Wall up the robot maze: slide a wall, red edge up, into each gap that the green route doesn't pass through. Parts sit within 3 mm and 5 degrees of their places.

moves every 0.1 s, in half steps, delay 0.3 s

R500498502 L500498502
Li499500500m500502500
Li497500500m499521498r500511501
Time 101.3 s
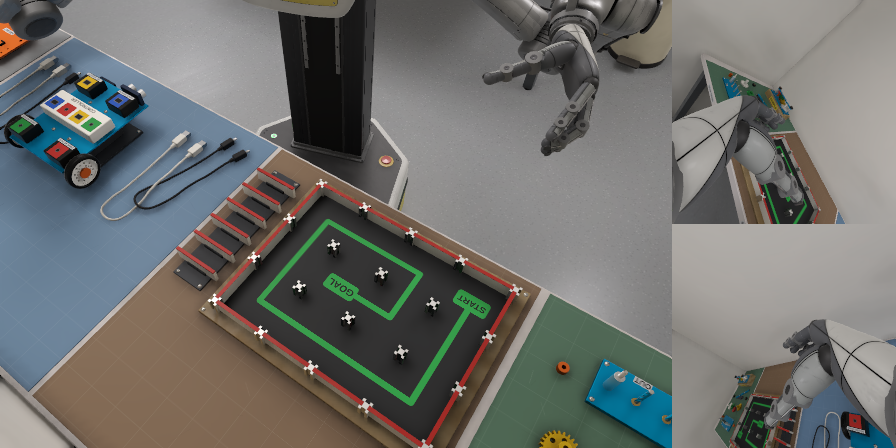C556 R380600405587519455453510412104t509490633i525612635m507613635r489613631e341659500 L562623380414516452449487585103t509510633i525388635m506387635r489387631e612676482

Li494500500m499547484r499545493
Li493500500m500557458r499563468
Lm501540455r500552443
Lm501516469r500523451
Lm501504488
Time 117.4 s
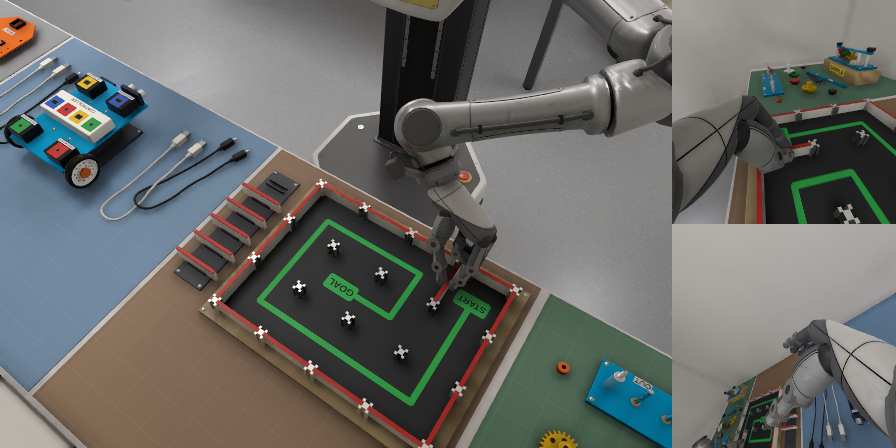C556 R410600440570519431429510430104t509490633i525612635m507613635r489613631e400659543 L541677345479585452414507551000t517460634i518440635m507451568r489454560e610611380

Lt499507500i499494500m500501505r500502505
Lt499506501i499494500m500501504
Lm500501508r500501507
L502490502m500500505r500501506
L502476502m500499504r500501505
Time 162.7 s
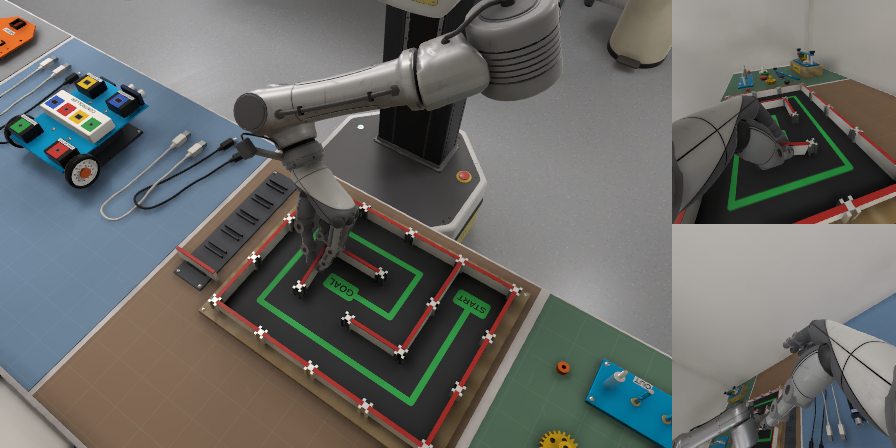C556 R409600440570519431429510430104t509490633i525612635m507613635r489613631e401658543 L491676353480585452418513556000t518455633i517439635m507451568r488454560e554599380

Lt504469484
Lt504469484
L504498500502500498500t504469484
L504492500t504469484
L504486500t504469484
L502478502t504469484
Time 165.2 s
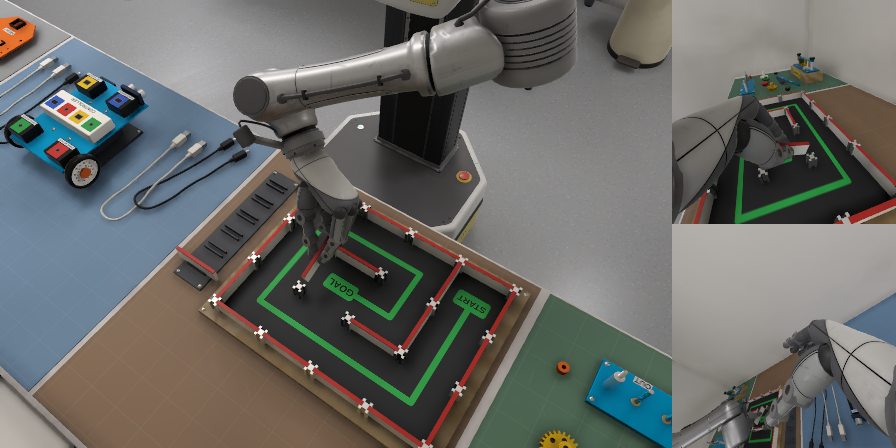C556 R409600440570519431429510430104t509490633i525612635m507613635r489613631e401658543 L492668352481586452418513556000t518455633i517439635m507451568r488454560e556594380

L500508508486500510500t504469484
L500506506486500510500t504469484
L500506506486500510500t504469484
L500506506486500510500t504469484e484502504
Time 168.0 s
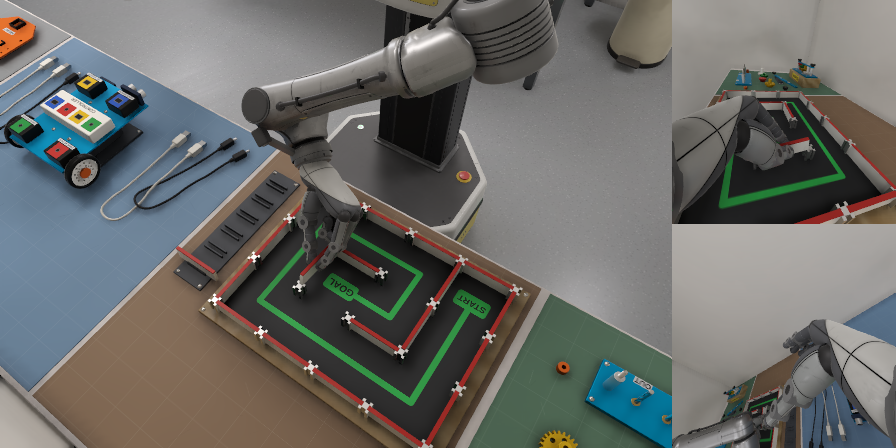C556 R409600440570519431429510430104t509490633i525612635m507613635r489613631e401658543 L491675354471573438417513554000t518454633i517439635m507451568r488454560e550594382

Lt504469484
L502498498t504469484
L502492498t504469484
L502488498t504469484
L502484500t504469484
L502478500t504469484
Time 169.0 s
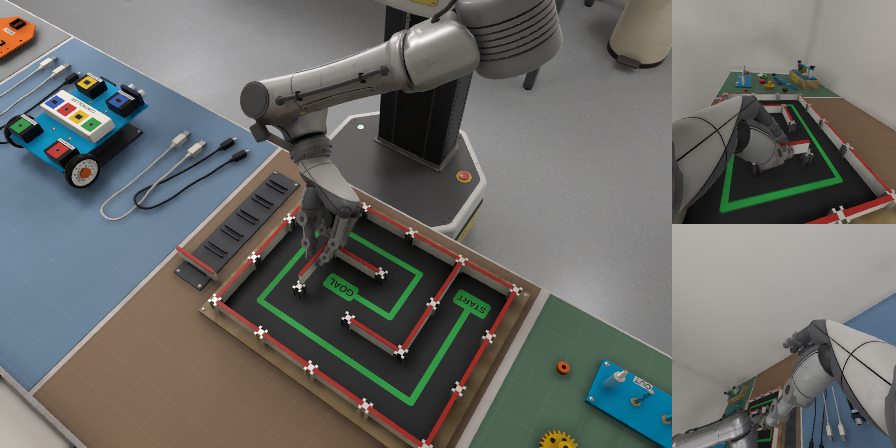C556 R409600440570519431429510430104t509490633i525612635m507613635r489613631e401658543 L491670353471573438417513554000t518454633i517439635m507451568r488454560e551590382

Lt504469484
Lt504469484
Lt504469484
Lt504469484
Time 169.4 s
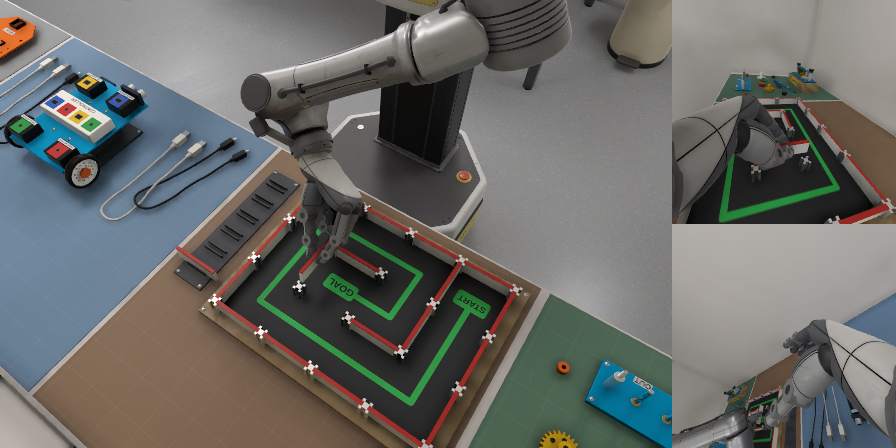C556 R409600440570519431429510430104t509490633i525612635m507613635r489613631e401658543 L491668352471573438417513554000t518454633i517439635m507451568r488454560e553589382

L502500502t504469484
L500504504504500498500t504469484
L498508506506498496500t504469484
L498508506506498496500t504469484
L498506506506500496500t504469484
L498506506506500496500t504469484
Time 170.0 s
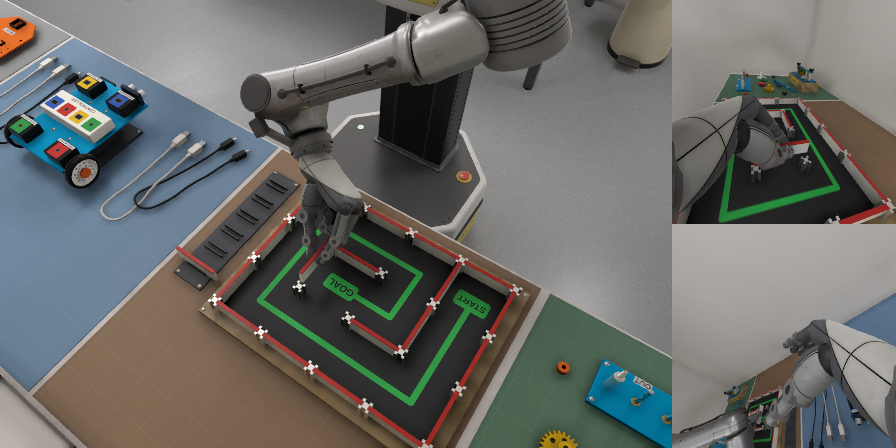C556 R409600440570519431429510430104t509490633i525612635m507613635r489613631e401658543 L491669352472575440417513554000t518454633i517439635m507451568r488454560e552590383

L500506506t504469484
L502508502502498498500t504469484
L504508500t504469484
L504508498500496500500t504469484
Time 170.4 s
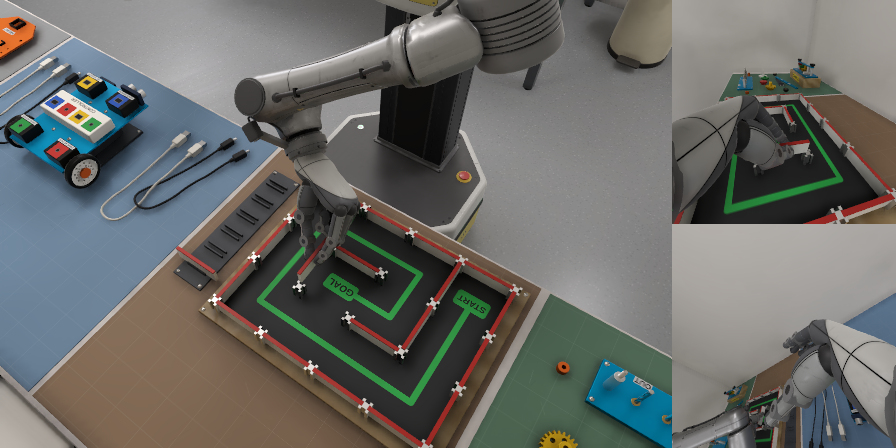C556 R409600440570519431429510430104t509490633i525612635m507613635r489613631e401658543 L490671354475578443417513554000t518454633i517439635m507451568r488454560e551591383

L504506498500496502500t504469484
L502504498t504469484
L502502498500502500500t504469484
L504504498498508500500t504469484
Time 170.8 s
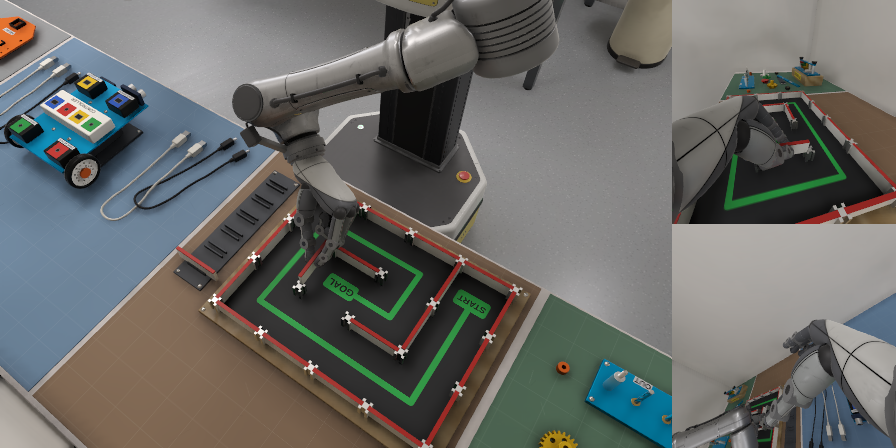C556 R409600440570519431429510430104t509490633i525612635m507613635r489613631e401658543 L490673353477578443416513552000t518455633i517439635m507451568r488454560e550592383

L506504500498508502500t504469484
L502504500498500502500t504469484
L500504502498494502500t504469484
L502506502496496504500t504469484
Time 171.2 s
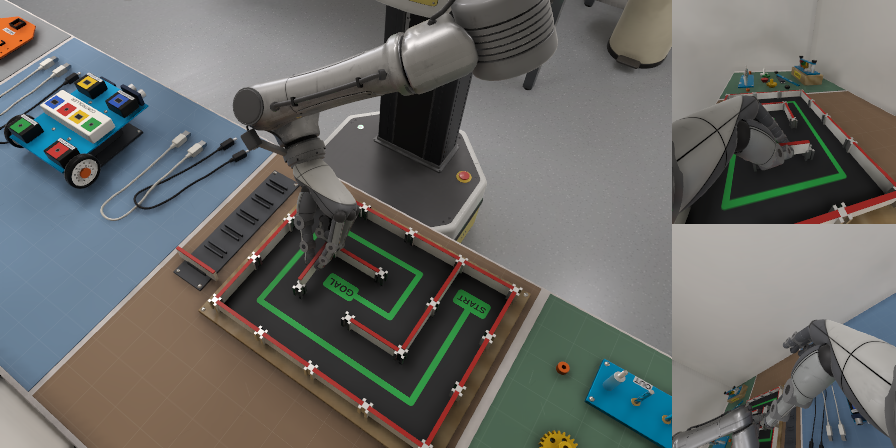C556 R409600440570519431429510430104t509490633i525612635m507613635r489613631e401658543 L491674353474578443418513555000t518455633i517439635m507451568r488454560e551592382

L504510502496500504500t504469484
L504510500500502500500t504469484
L502508500506502496500t504469484
L502508500510500494500t504469484
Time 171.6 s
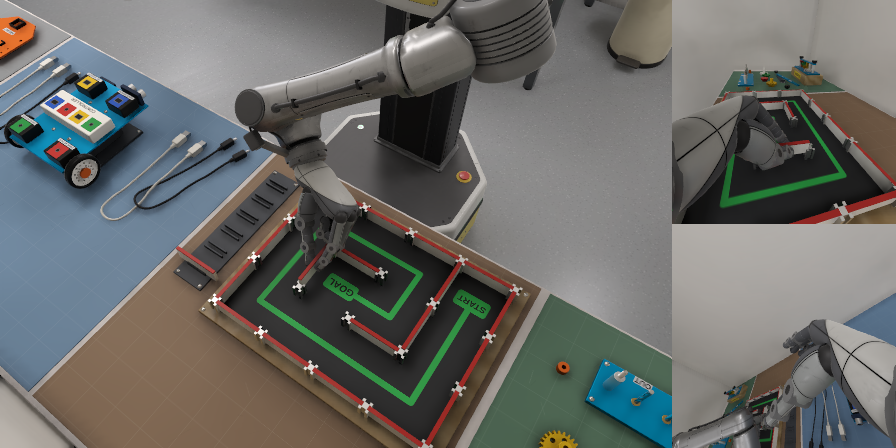C556 R409600440570519431429510430104t509490633i525612635m507613635r489613631e401658543 L490675353474576440416513553000t518454633i517439635m507451568r488454560e550594382

L502508500510500492500t504469484
L502508500510500492500t504469484
L502506500508500494500t504469484
Lt504469484
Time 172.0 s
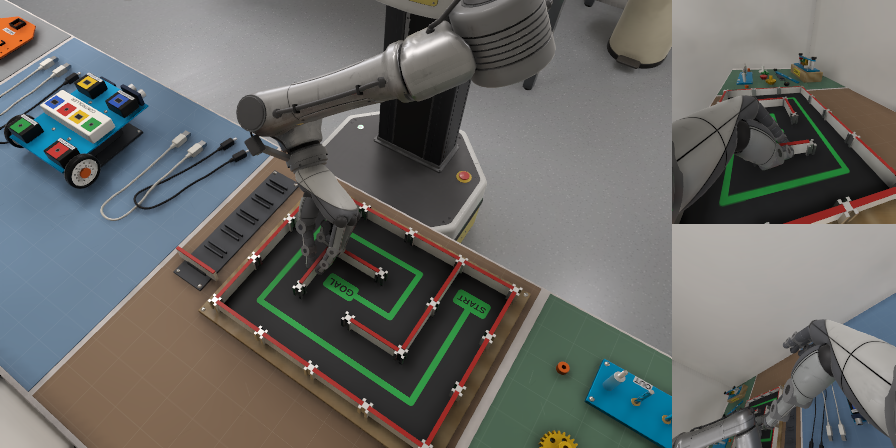C556 R409600440570519431429510430104t509490633i525612635m507613635r489613631e401658543 L491678353477580445417513555000t518454633i517439635m507451568r488454560e549595382

Lt504469484
Lt504469484
Lt504469484
L502498500t504469484
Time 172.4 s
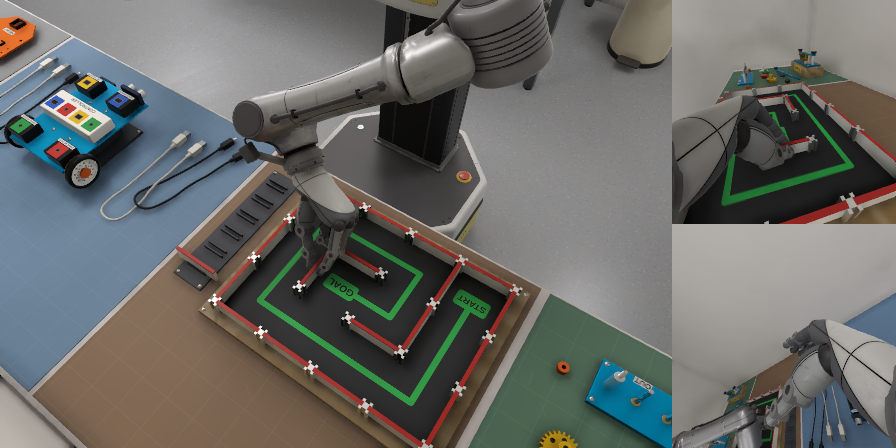C556 R409600440570519431429510430104t509490633i525612635m507613635r489613631e401658543 L491679353479583448418514555000t518454633i517439635m507451568r488454560e549595382

Lt504469484
Lt504469484
Lt504469484
Lt504469484
Lt504469484
Lt504469484
Lt504469484
Lt503476489i505525489
Lt501492497i502509497
Lt500501500i500500499
Li500499500
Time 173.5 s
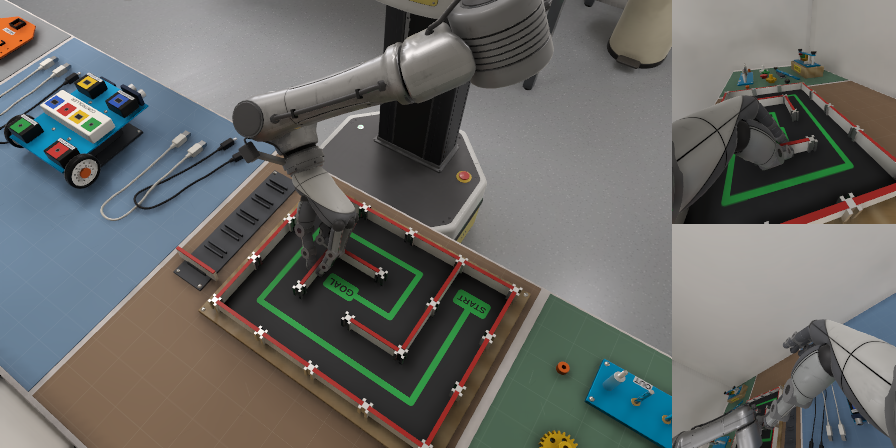C556 R409600440570519431429510430104t509490633i525612635m507613635r489613631e401658543 L491678353479583448418514555000t518454633i517439635m507451568r488454560e549595382

hold
Lt500501500
Lt500503500i500498500
Lt498508500i499495499m500501503r500501503
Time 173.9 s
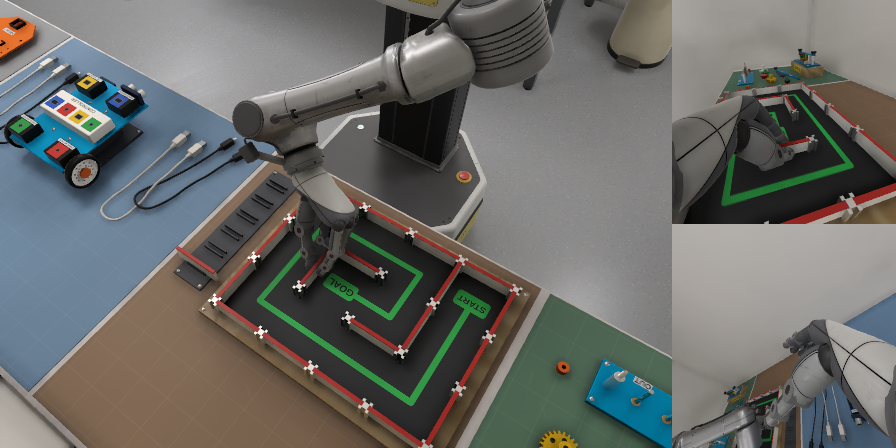C556 R409600440570519431429510430104t509490633i525612635m507613635r489613631e401658543 L490678353479583448418514555000t517456634i517436636m507451568r488454560e549595382

Lt499509500i499494499r501502506
Lt499506500i499497500m500501508r501503507
L502494500t500502501i500500501m500500505r500501506
L502482500m500500503r500500505
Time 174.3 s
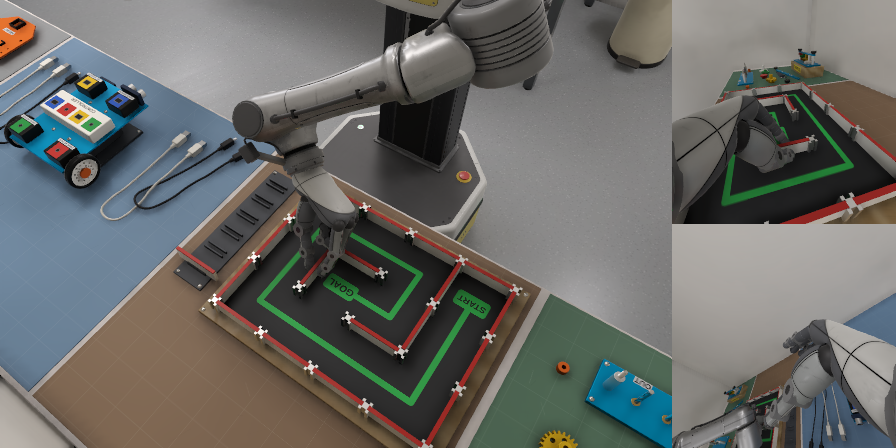C556 R409600440570519431429510430104t509490633i525612635m507613635r489613631e401658543 L491679353479583448418514555005t516463634i517432635m507452570r489455563e549595382

L500468502500502500500i500502500m500500502r500500503
L492460502502512500500m499500502r500500502
L484458502502522500500m499500502
L476466502502530500500t500501500m500500502
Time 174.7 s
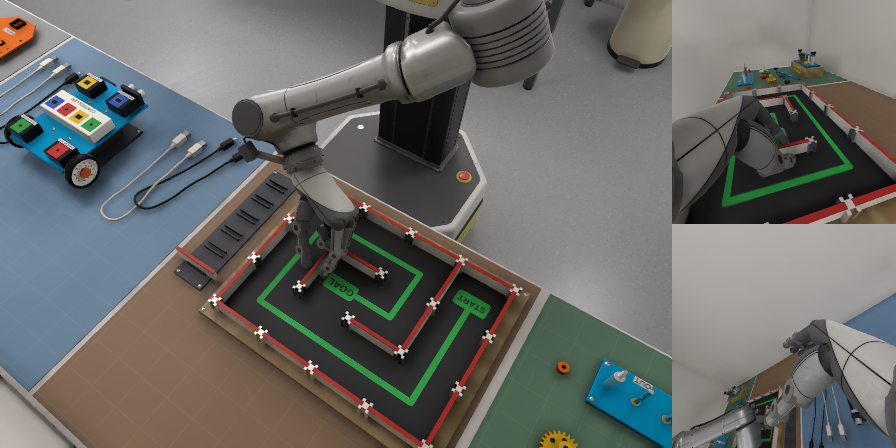C556 R409600440570519431429510430104t509490633i525612635m507613635r489613631e401658543 L490675353479583448418514556007t516466635i517432636m507453576r489456570e550593383

L472480500504536502500m500500502
L470490500504538502500m500500502
L470494500504538500500m500500502
L468496502504538500500
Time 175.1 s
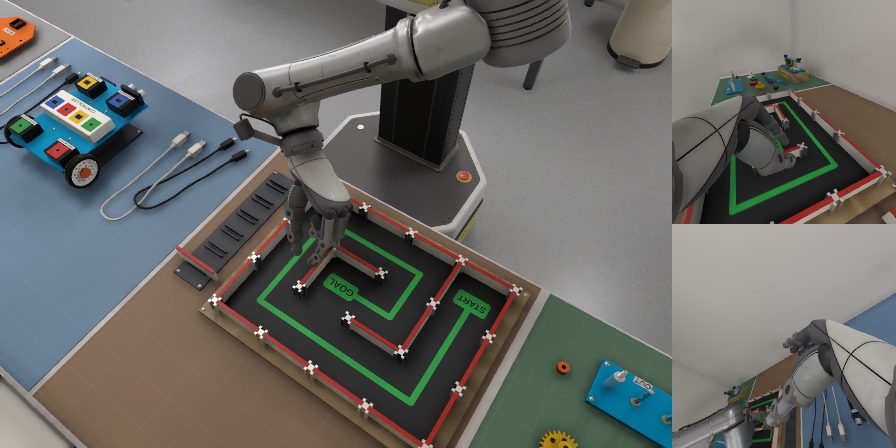C556 R409600440570519431429510430104t509490633i525612635m507613635r489613631e401658543 L484668354468584456432512572007t516466635i516433636m507453578r489456571e554586383

L468498500504538502500
L468498500504538502500
L468500500504538502500
L468498500502538502500
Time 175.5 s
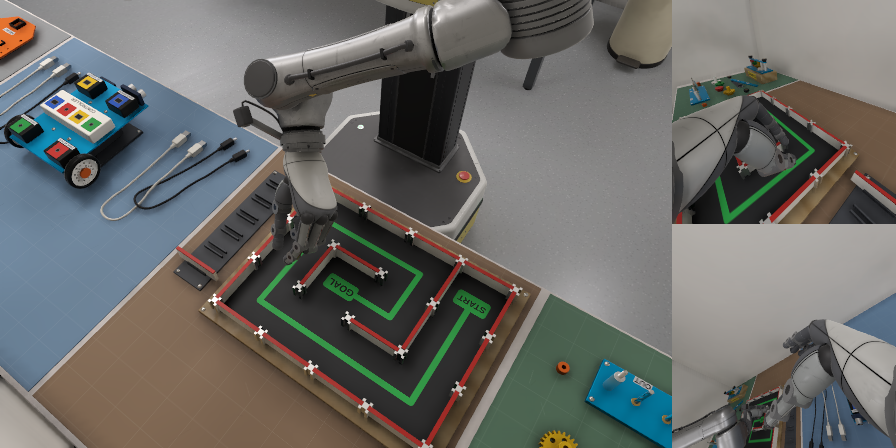C556 R409600440570519431429510430104t509490633i525612635m507613635r489613631e401658543 L476668354458585469455510589007t516466635i516433636m507453580r489456571e559585382

L466498500504538502500
L466498500504538502500
L466498498504538502500
L466498498504538502500
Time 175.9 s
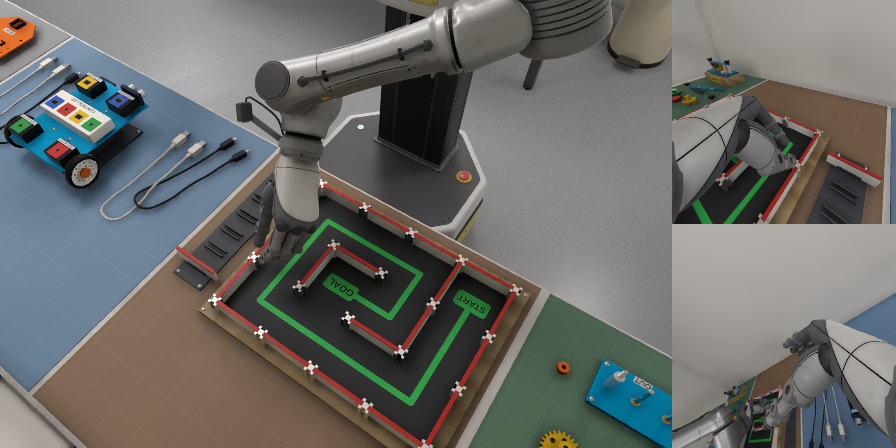C556 R409600440570519431429510430104t509490633i525612635m507613635r489613631e401658543 L469668355451586482479508597007t516466635i516433636m507453580r489456571e563585381

L466498500504538502500e502506498
L466500500504538502500e496504500
L464500500504538502500
L464500500504538502500
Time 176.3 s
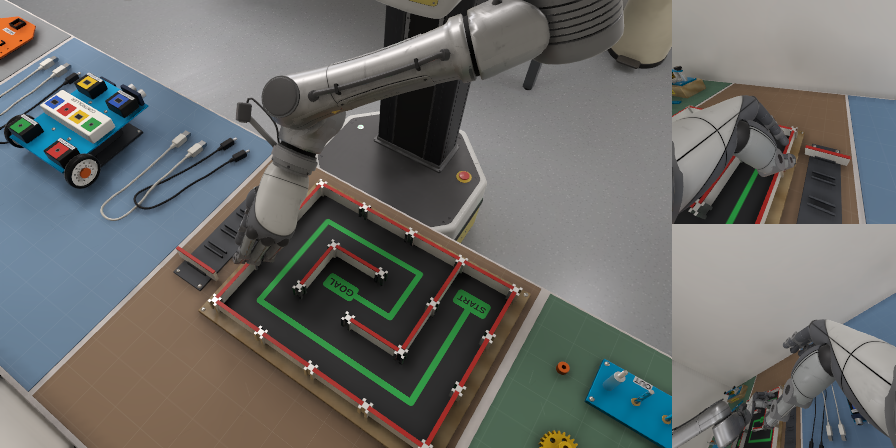C556 R409600440570519431429510430104t509490633i525612635m507613635r489613631e401658543 L461668355449586499507505600007t516466635i516433636m507453580r489456571e565586380

L464500500504540502500
L464502500504538502500
L464504498504536502500
L466510498504530504500
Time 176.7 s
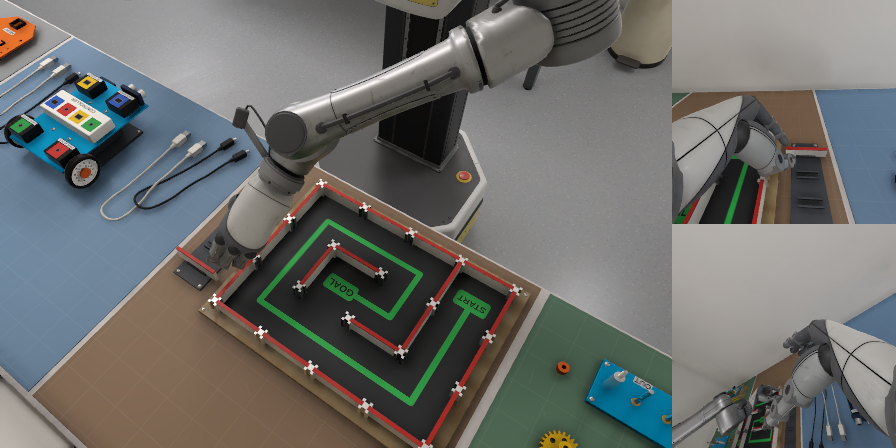C556 R409600440570519431429510430104t509490633i525612635m507613635r489613631e401658543 L451668357452586519539502592007t516466635i516433636m507453580r489456571e563587380

L474518498504520504500
L486514500
L496504502500502502500
hold
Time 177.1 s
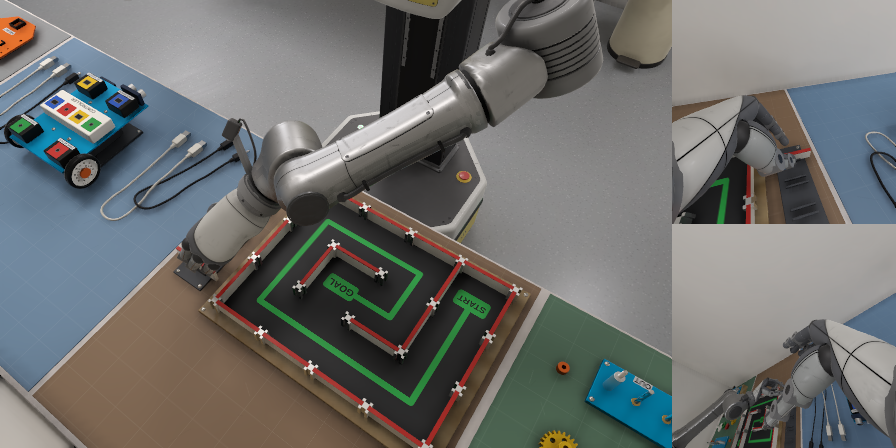C556 R409600440570519431429510430104t509490633i525612635m507613635r489613631e401658543 L445670357457585530557500582007t516466635i516433636m507453580r489456571e562602378

hold
L502510500
L502522498502502500500
L502524500
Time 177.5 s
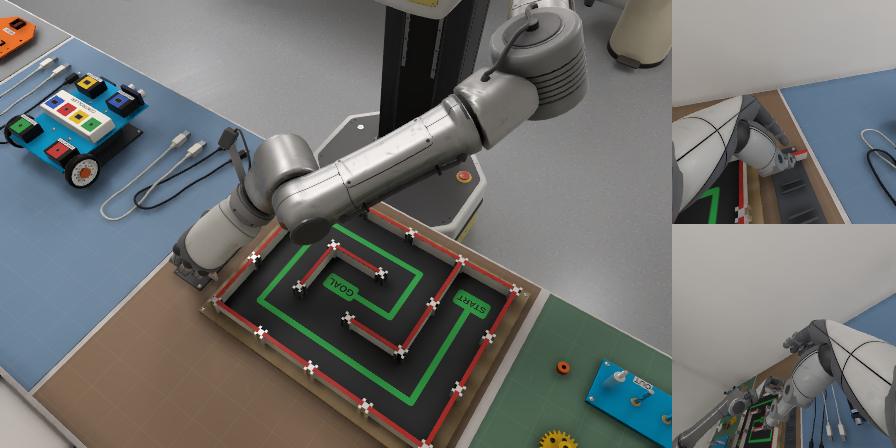C556 R409600440570519431429510430104t509490633i525612635m507613635r489613631e401658543 L443671357457585531559501581007t516466635i516433636m507453580r489456571e562604378

L502520500500502502500
L502514502
L502510502t500497500i500502500
L502506502t501494500i501505500
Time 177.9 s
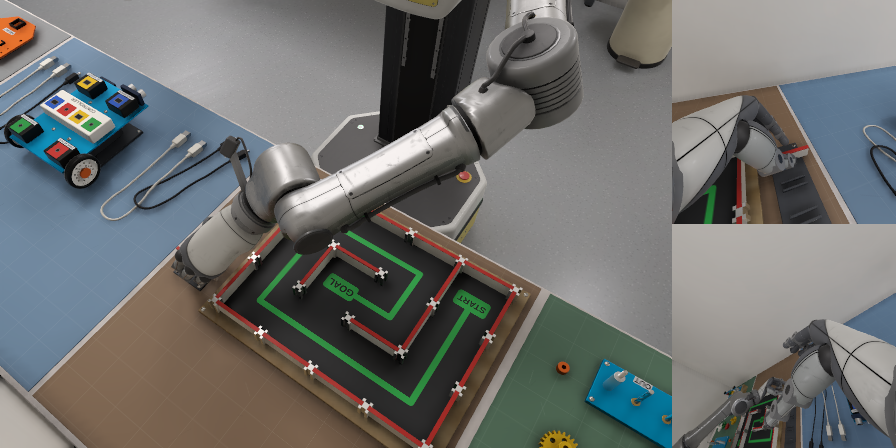C556 R409600440570519431429510430104t509490633i525612635m507613635r489613631e401658543 L443676356457584532560500580007t516466635i516433636m507453580r489456571e562609378

Lt501494500i501505500
Lt501494500i501506500
Lt501495500i500505500
Lt501495500i500505500
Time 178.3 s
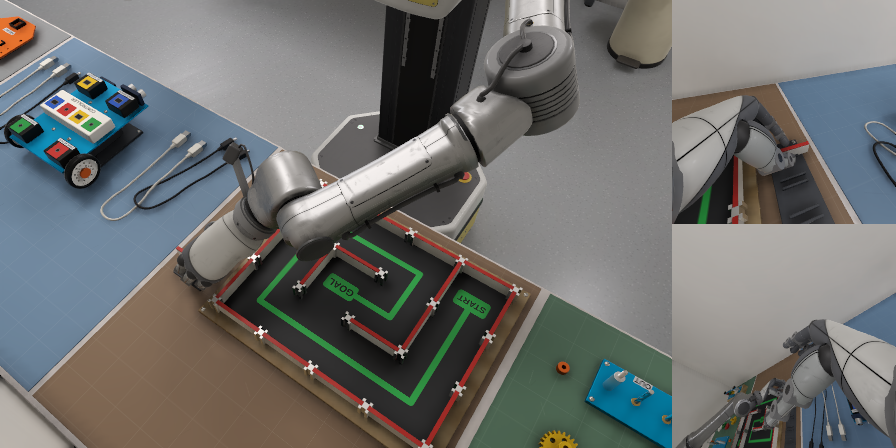C556 R409600440570519431429510430104t509490633i525612635m507613635r489613631e401658543 L443678356457584532560500580001t516462635i517436636m507453580r489456571e562610378

Lt501493497i501507497
Lt502480492i504520491m500500497r500500497
L502500502t503469484i506530483
L502496500t504466483i506532482m500500496r500500497
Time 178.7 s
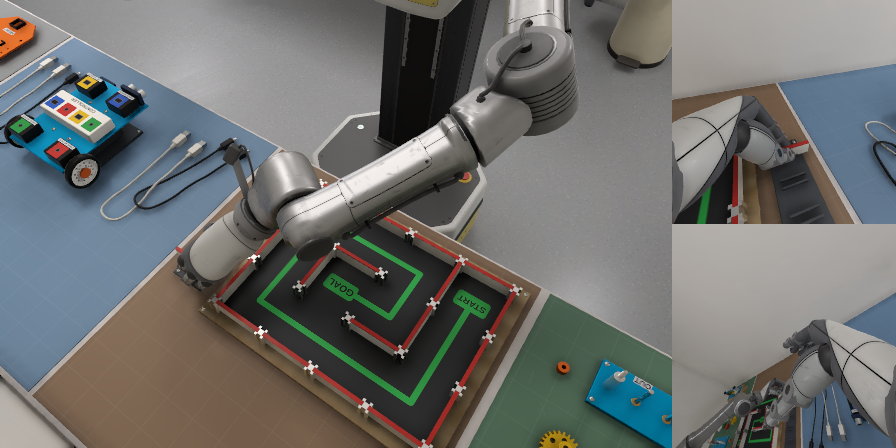C556 R409600440570519431429510430104t509490633i525612635m507613635r489613631e401658543 L443678356457584532560500580000t517458635i517440636m507453580r489456571e562610378

L502484500t504467483m500500497r500500497
L504468500t504467483m500500497r500500497
L508454500t504467483m500500497r500500497
L514444498t504468484m500500497r500499497
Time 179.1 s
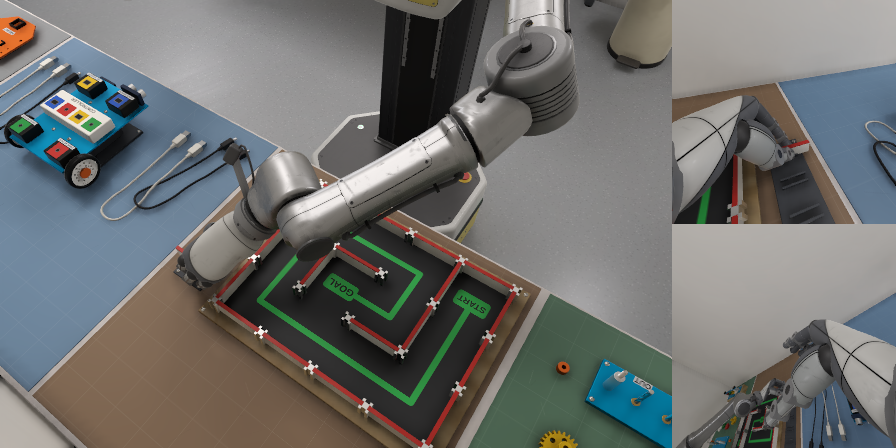C556 R409600440570519431429510430104t509490633i525612635m507613635r489613631e401658543 L443678356457584532560500580000t517457634i518442635m507453576r489456568e562610378

L534446490498500500500t504468484m500500497r500499497
L558456482496498500500t504468483m500500497r500499497
L580472472494498500500t504468483m500500497
L592490466494498500500t504468484m500500497r500499498e576494496
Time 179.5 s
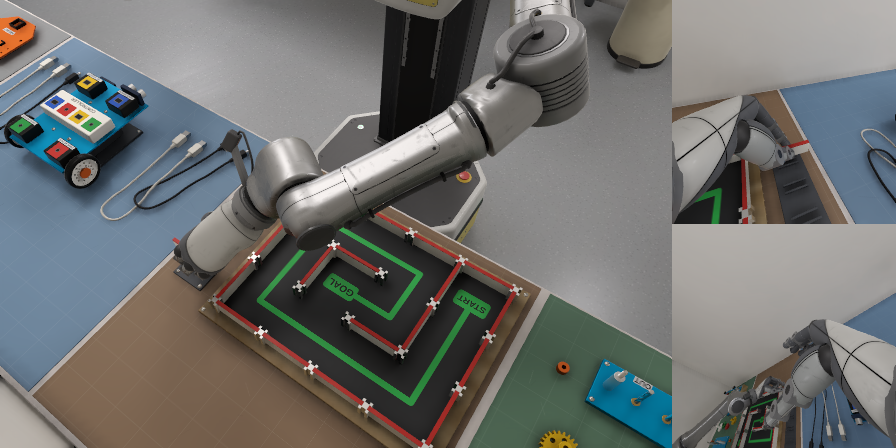C556 R409600440570519431429510430104t509490633i525612635m507613635r489613631e401658543 L445668355457584532560501580000t517457634i518442635m507453573r489456564e566603377

L598498464494498500500t504468484m500499498e582498500
L598500466494498500500t504468484m500499498r500499499e580508502
L598500466494498500500t504467484e582510506
L594498466494498500500t504467484r500499500
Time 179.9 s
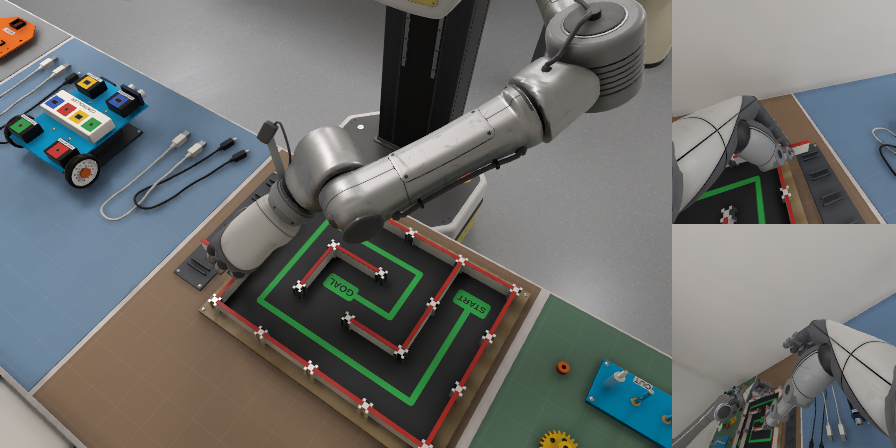C556 R410600440570519431429510430104t509490633i525612635m507613635r489613631e401658543 L465663347456586526558505581000t517457634i518442635m507452569r489454561e583599377

L586502468494498500500t504467484
L572508474t504467484
L550512482498500500500t504467484
L530514490498500500500t504467484
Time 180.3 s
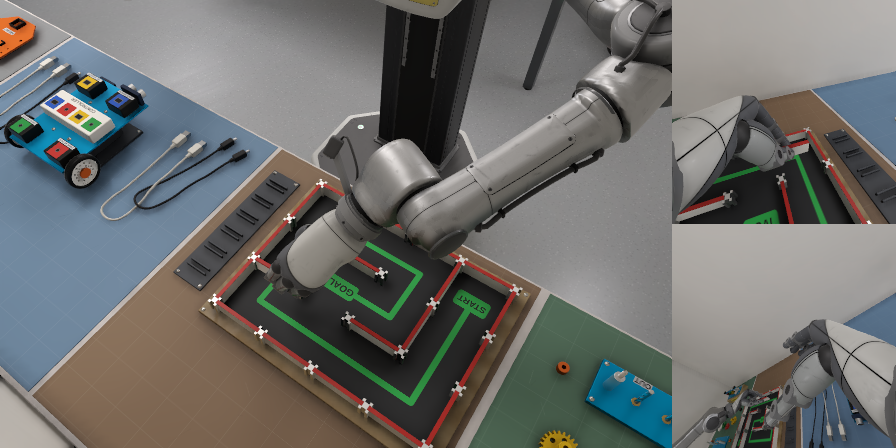C556 R410600440570519431429510430104t509490633i525612635m507613635r489613631e401658543 L483664340456587521557509582000t517457634i518442635m507451568r489453560e601600379

L514510498t504467484
Lt504467484
Lt504467484
Lt504467484
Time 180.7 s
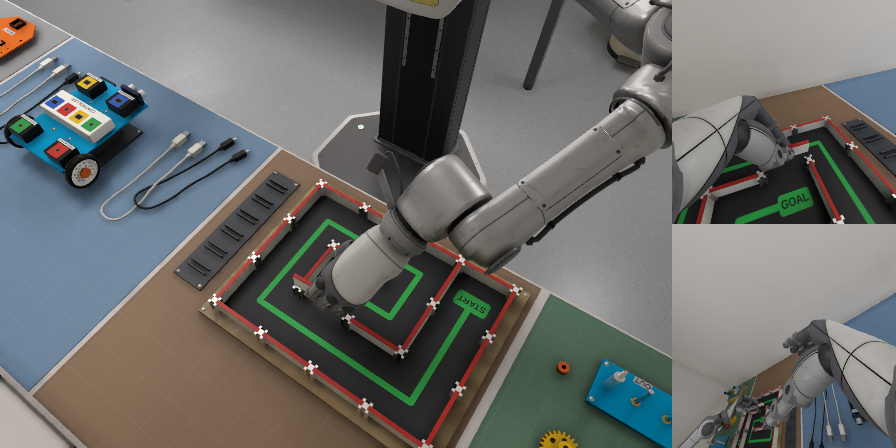C556 R410600440570519431429510430104t509490633i525612635m507613635r489613631e401658543 L493667336456587520557510582000t517457634i518442635m507451568r489453560e607603380

Lt503467484
Lt503467484
Lt503467484
L500496502t503467484
Lt503467483
Lt503467483
L500498504t503467484
Lt503467484
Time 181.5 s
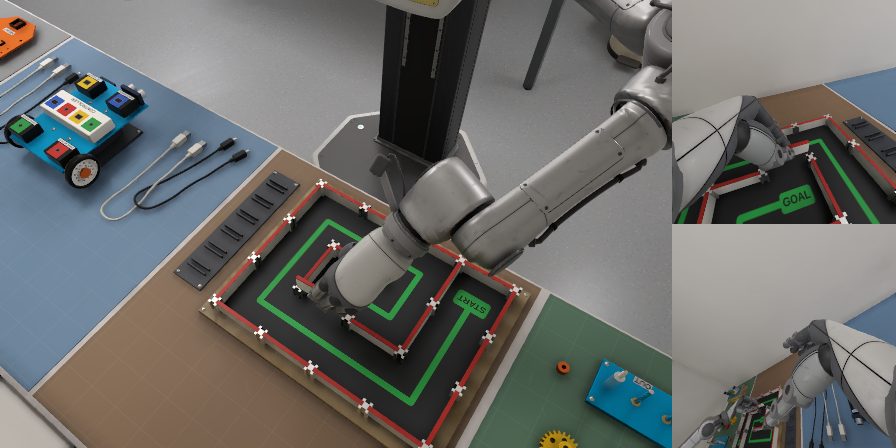C556 R410600440570519431429510430104t509490633i525612635m507613635r489613631e401658543 L493667336456587520557510582000t517457634i518442635m507451568r489453560e607603380

L502500502t503467484
L504504504500502500500t503467484
L506506506502504500500t503467484
L506508506502504498500t503467483
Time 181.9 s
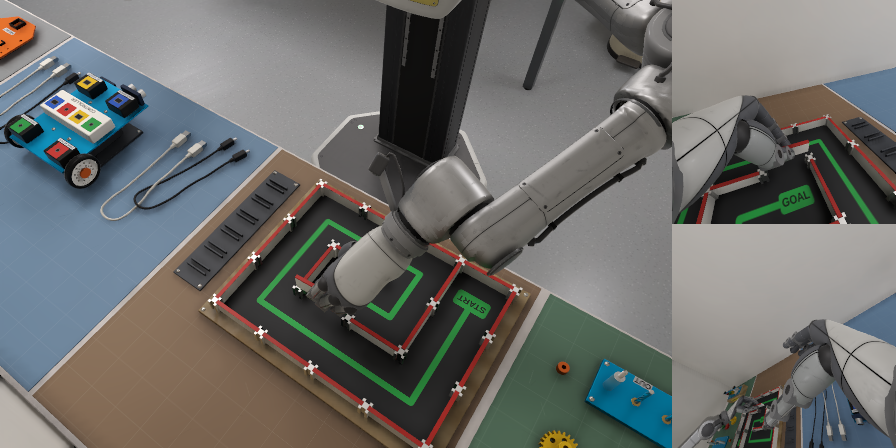C556 R410600440570519431429510430104t509490633i525612635m507613635r489613631e401658543 L493667336456587520557510582000t517457634i518442635m507451568r489453560e607603380

L506508504502504498500t503467483
L504508504t503467484
L502506502t503467484
L500506500500498500500t503467484
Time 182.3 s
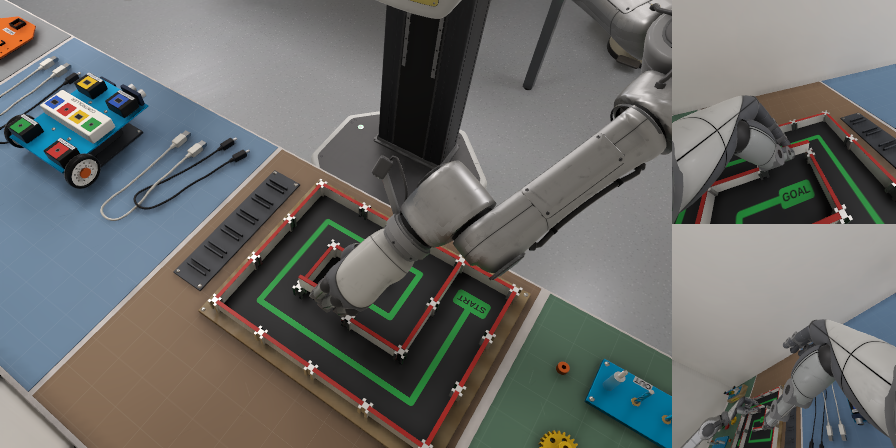C556 R410600440570519431429510430104t509490633i525612635m507613635r489613631e401658543 L494669337457588523559508580000t517457634i518442635m507451568r489453560e608606380

L500508500500496500500t503467483
L498506502500496500500t503467483
L498502504t503467484
L498500504500502500500t503467484
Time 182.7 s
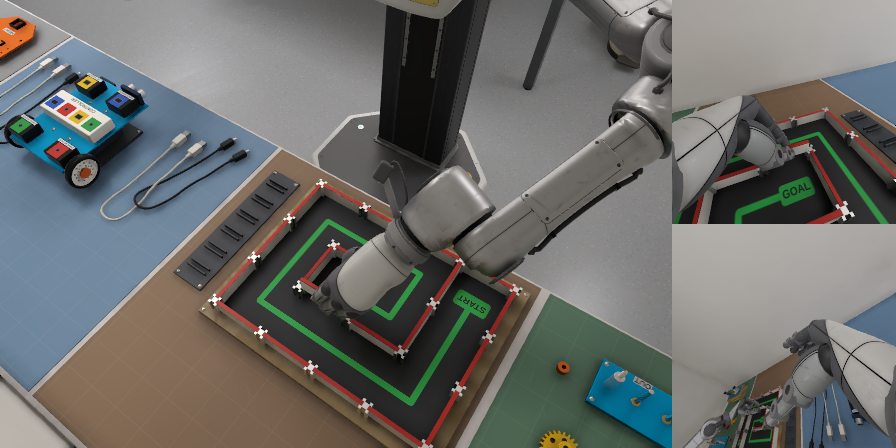C556 R410600440570519431429510430104t509490633i525612635m507613635r489613631e401658543 L494671337457588522558508581000t517457634i518442635m507451568r489453560e607607380

L498502502500508502500t503467484
L498506500502508502500t503467483
L502506502502502502500t503467483
L502504504502494502500t503467484
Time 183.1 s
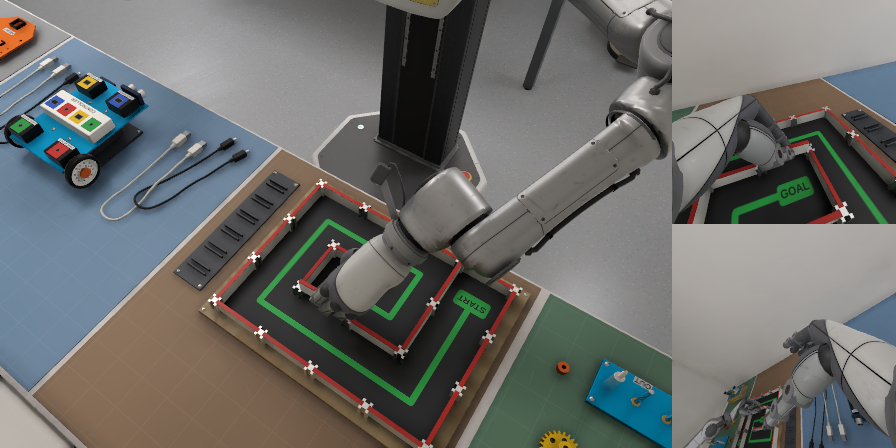C556 R410600440570519431429510430104t509490633i525612635m507613635r489613631e401658543 L493672337457587523560508580000t517457634i518442635m507451568r489453560e607609380

L502504504502496504500t503468484
L502506502502500506500t503468484
L502512500502502504500t503468484
L502512500502502502500t503467484
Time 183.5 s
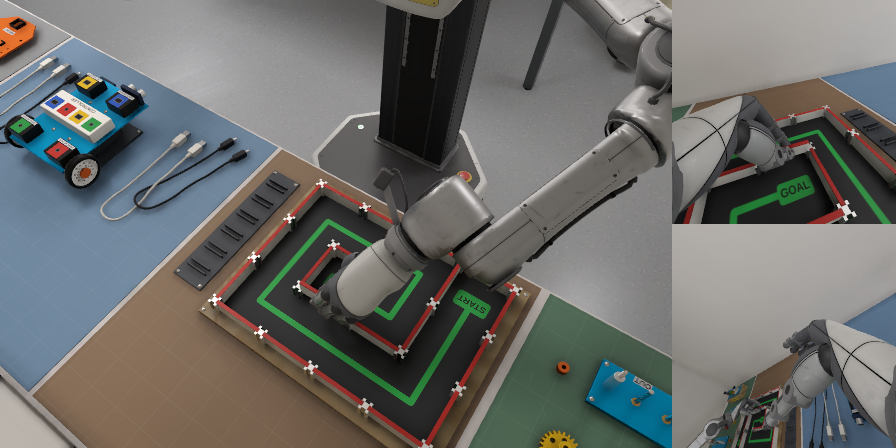C556 R410600440570519431429510430104t509490633i525612635m507613635r489613631e401658543 L494673337455586524559508580000t517457634i518442635m507451568r489453560e608610380

L500510502502500502500t503467484
L502510502t503467483
L502510502500500502500t503467483
L502508502t503468483
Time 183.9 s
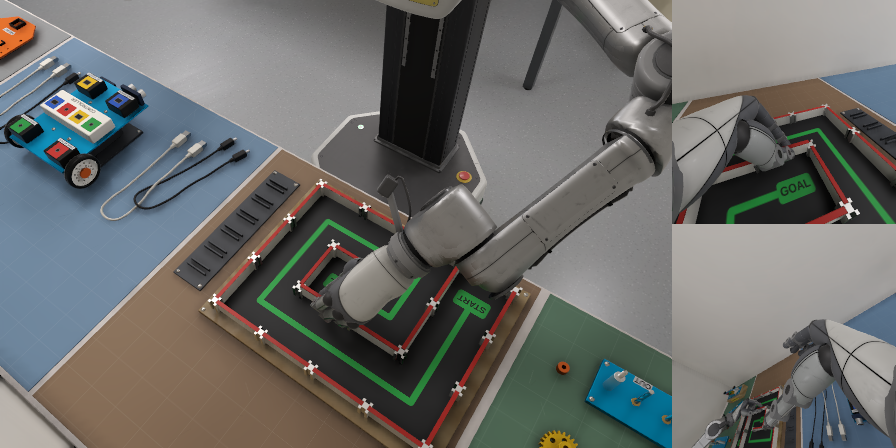C556 R410600440570519431429510430104t509490633i525612635m507613635r489613631e401658543 L494676337454585526560508580000t517457634i518442635m507451568r489453560e608615380

Lt503468484e498518500
L500500502t503468484
Lt503468484
Lt503468484
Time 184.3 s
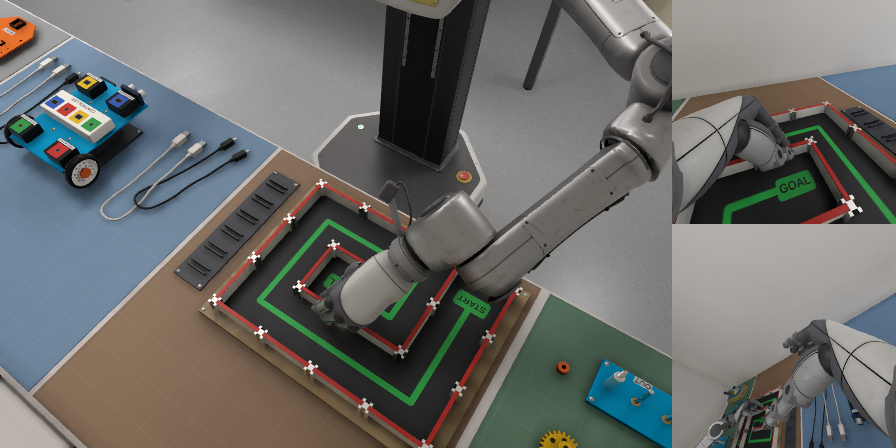C556 R410600440570519431429510430104t509490633i525612635m507613635r489613631e401658543 L494677337453584526559509580000t517457634i518442635m507451568r489453560e609617380

L502500502t501478491i504521490
Lt500495498i501505498
Lt500501500i500499500
hold
Lt500501500
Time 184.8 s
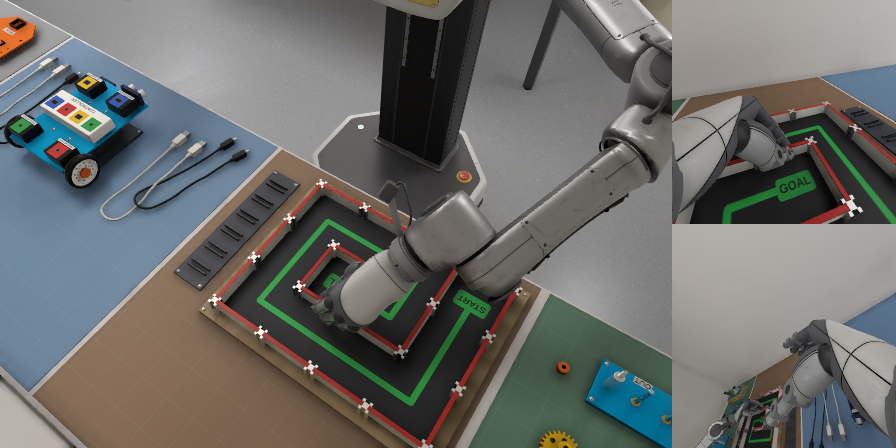C556 R410600440570519431429510430104t509490633i525612635m507613635r489613631e401659543 L494677337453584526559509580000t517458634i518440635m507451568r489453560e609618380

Li500500499
Lt499503500i499497500
Lt499507500i499493500m500501505r500502504
Li499493500r500503507
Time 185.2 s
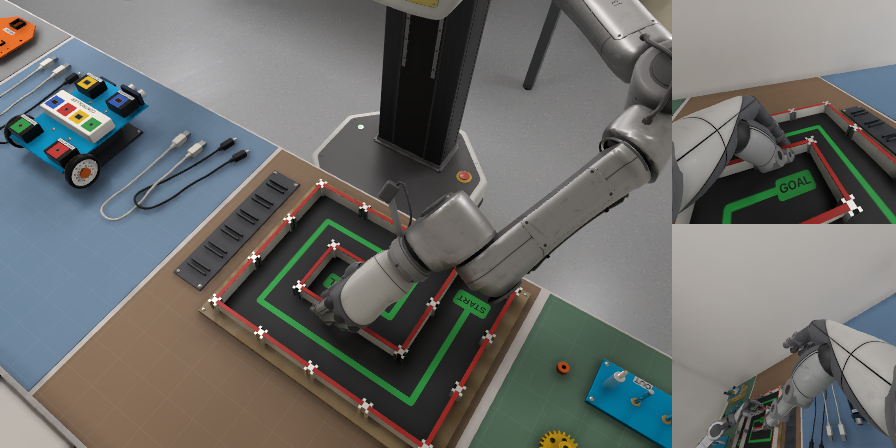C556 R410600440570519431429510430104t509490633i525612635m507613635r489613631e401659543 L494678337453584526559508580000t517460634i518439635m507451568r489453560e609618380

Li499497500m500501508r500503507
L500492502t500501500m500500505r500501506
L500478502m499499504r500500504
L502462502502500502500m499500502
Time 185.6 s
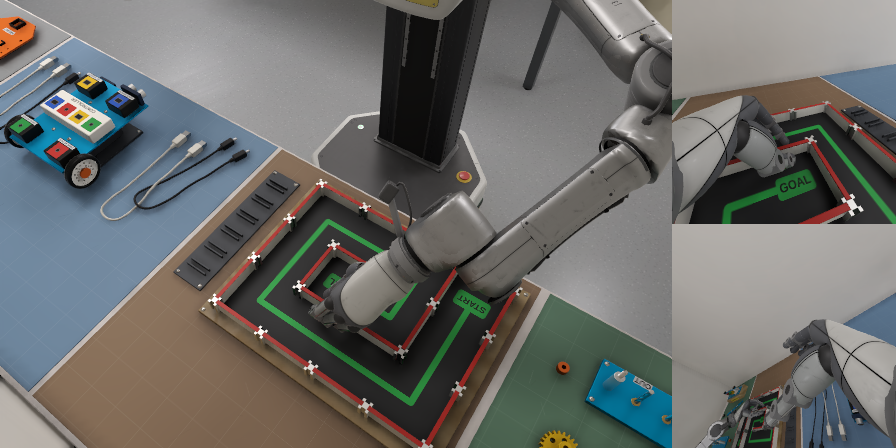C556 R410600440570519431429510430104t509490633i525612635m507613635r489613631e401659543 L494678337453584526559508580007t516466634i517432635m507453573r489456567e609618380

L504446504504498504500m500500502
L506432508508496506500t500503500i500497500m500500502r500500501
L514420516514492512500t499507500i500493500m500500502
L520416526520490518500t499509500i500490500m500500502
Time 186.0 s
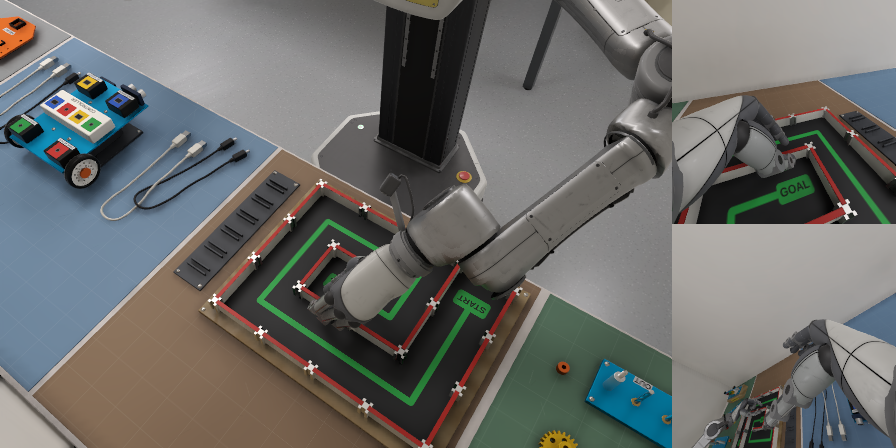C556 R410600440570519431429510430104t509490633i525612635m507613635r489613631e401659543 L494670337451583527559508581007t516466634i517433635m507453578r489456571e610614380

L526420534520490518500t498510500i499489500e544474518
L528434538518492516500t498510500i499490500e544472520
L524450534514494512500
L516468524510496508500i500497500
